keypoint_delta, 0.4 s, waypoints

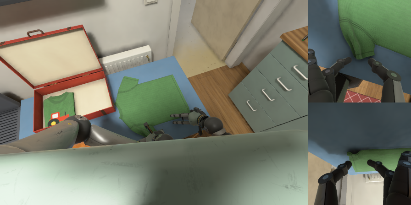R 199 757 301, -23 79 57, -93 -1 -36, 38, tips 0 -29 145, 23 100 132, 0 27 146, -23 103 129. L -14 753 160, -23 92 31, 82 1 57, 40, tips 0 30 145, 23 -102 129, 0 -28 146, -23 -103 129. Base. Head -5 64. Camera 801, 0 90 44, 100 0 0

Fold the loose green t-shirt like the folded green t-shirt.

R500511501496500498505500502t500501500i500503497m500500500r500500500 L499510502496501497504501502t500500500i500500500m500500500r500501500 B500500500
